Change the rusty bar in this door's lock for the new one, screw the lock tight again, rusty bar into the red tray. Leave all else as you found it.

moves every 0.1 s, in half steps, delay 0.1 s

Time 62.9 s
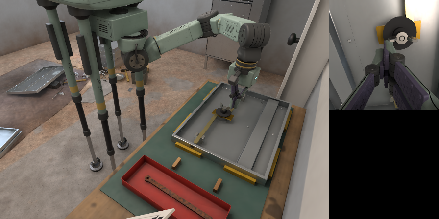C538 R563613403499600501424499565000e550568491

R461500461498486498500
R460500466500484498500
R459500474500486500500
R462500495500486502500
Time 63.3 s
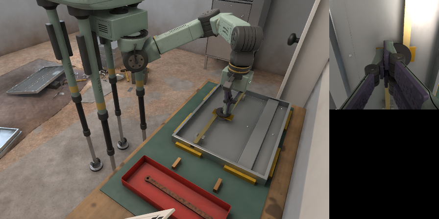C538 R556613397501600500419500558000e550566486

R465500518500486502500
R473500535500486500500
R479500540500486500500
R489500539500486502500
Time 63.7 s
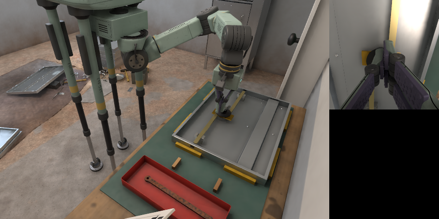C538 R549613401501600500413501549000e548563491

R495500536500486502500
R499500526500490500500
hold
hold
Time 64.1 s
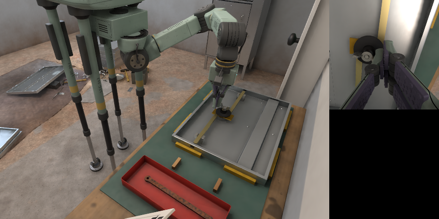C538 R548613406500600500410501543000e546563496

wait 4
R498500500
hold
hold
hold
R511500511500494500500
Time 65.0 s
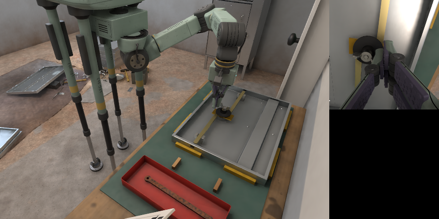C538 R548613406500600500410500543000e546563496

R521502525500488500500
R530502532500484500500
R534500531500484500500
R540500521500486500500
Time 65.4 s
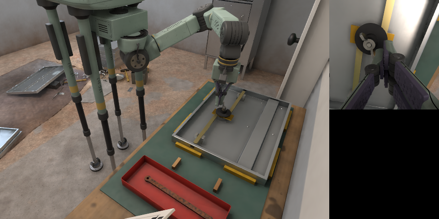C538 R552613411500600500407500536000e546563500

R545500512500486500500
R549502492500486500500
R542500471500486500500
R522500456500486500500
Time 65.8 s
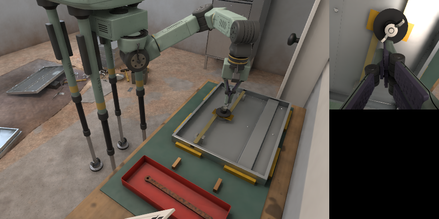C538 R562613411500600500403500525000e546564499

R500500452500484500500
R486500450500484498500e512500455
R484500450500486498500e516514454
R482502453500486500500e514514457
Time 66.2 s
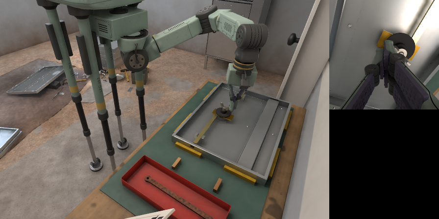C538 R561613401500600500401500515000e549564489

R477502461498486500500
R466498481498486500500
R459498505500486500500
R459500519500486500500
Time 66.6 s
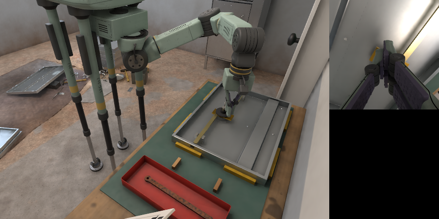C538 R556613396500600500400500506000e549564485

R465500524500486500500
R474500529500486500500
R480500530500486502500
R489500535500486502500e498514532
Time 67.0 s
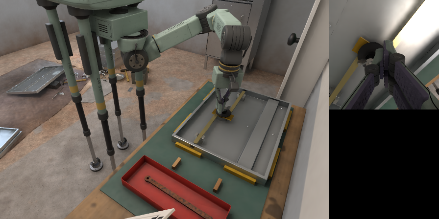C538 R549613402500600500400500495000e547562492

R501500538500486502500e504530533
R511502542502484500500e503530535
R517500541502486500500e495512536
R523500537500486500500
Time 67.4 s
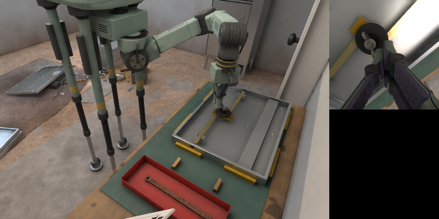C538 R550613409500600500401500485000e547566497

R532500532500486500500
R544500516500486500500
R551502495502486500500
R542502473502484500500
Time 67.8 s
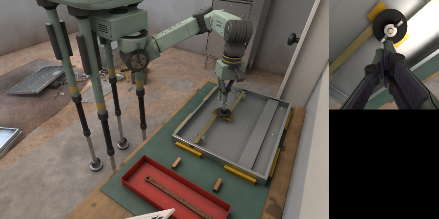C538 R558613413500600500403500475000e546567502

R524500457500486500500
R513500449498486498500
R511500449498486498500
R507500450500486500500
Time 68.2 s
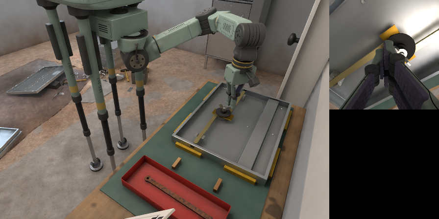C538 R562613404500600500406500465000e549566492

R498500453500486500500
R480500467500486500500
R462500483498486500500
R456500498498486500500
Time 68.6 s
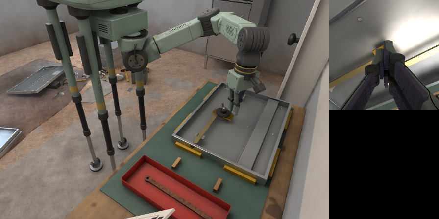C538 R559613397500600500410500456000e549564486

R459500507500486500500
R462500511500486500500
R466500516500486500500e500508516
R475500525500486500500e507526523
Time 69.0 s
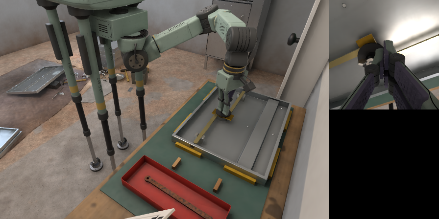C538 R551613399500600500415500447000e548563489

R483502534500486502500e502520531
R489500541500484502500e495508540
R491496541500486500500
R497478526500492500500
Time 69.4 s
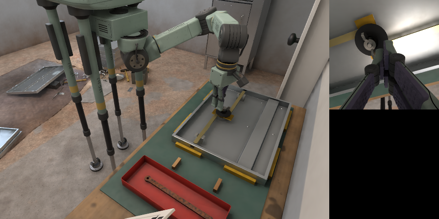C538 R548613405500600499421500439000e548565494

R503466506502496500534
R528472490502492500500
R549492482502486500500
R540502485500488500500
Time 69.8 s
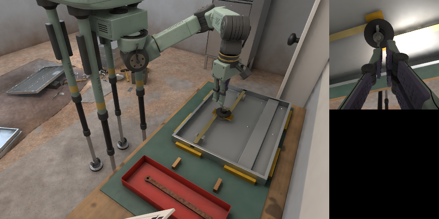C538 R553608406500600500425500434013e547563494

hold
hold
R500500500
R502502500
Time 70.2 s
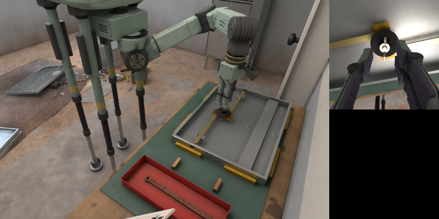C538 R555609405500600500427500432034e547563494

R500508500
R500516500500502500500
R500526500500504502500
R500530500500504502500
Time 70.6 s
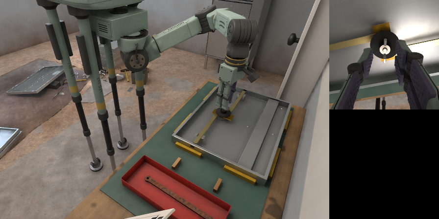C538 R555612405500600500426500433034e548565494

R498526500500504500500
R498516500
R500506500
hold
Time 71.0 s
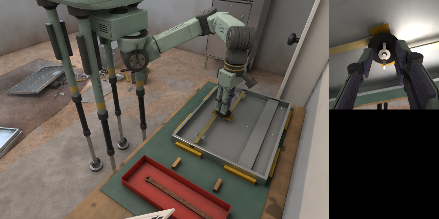C538 R555615405500600500425500434034e548566494

R500500500500500500466
R500500500
hold
hold
hold
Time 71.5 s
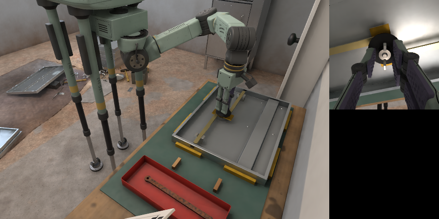C538 R555615405500600500425500434018e548566494

hold
hold
hold
hold
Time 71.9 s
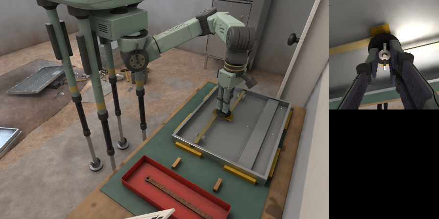C538 R555615405500600500425500434016e548566494

hold
R500500500500536500500
R500500500500570500500
R500500500500590500500
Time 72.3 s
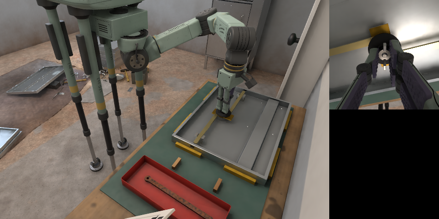C538 R555615405500600500415500447015e549569494

R500500500500590500500
R500500500500590500500
R500500500500590500500e504512497
R500500500500590500500e500500500
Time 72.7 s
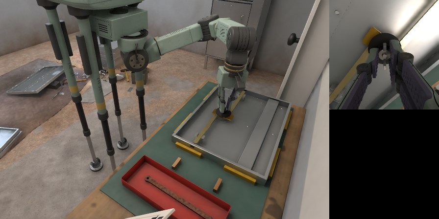C538 R555615405500600500400500500015e551573493

R500500500500588500500
R498500500500582500500e498496500
R498500500500574500500e496488501
R500500500500564500500
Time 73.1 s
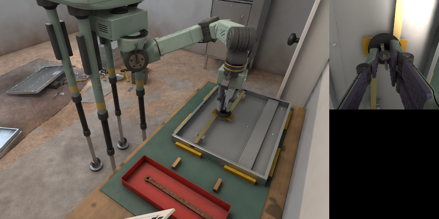C538 R555615405500600500422500562016e551572493

R500500500500554500500
R500500500500532500500
hold
R500500500502506502500
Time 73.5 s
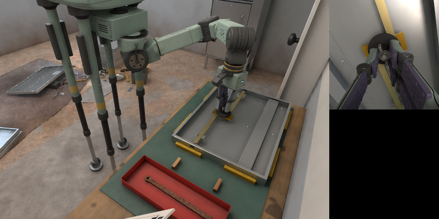C538 R555615405501600499442501582015e551574493

hold
hold
R500500500502504502519
hold
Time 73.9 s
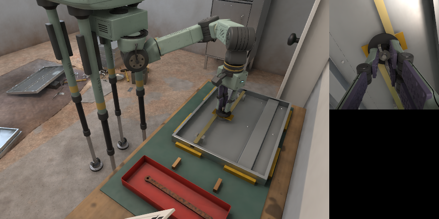C538 R555615405501600500443501582017e551574493

hold
hold
hold
hold
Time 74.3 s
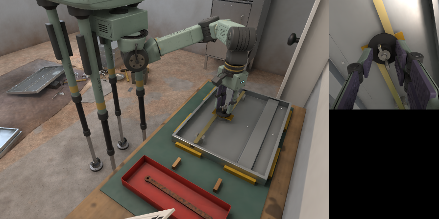C538 R555615405500600500444500583035e551574493

R500498500500500500540
R500490500500500500540
R500476500500500500540
R500454500500500500540
R498432502500500500540
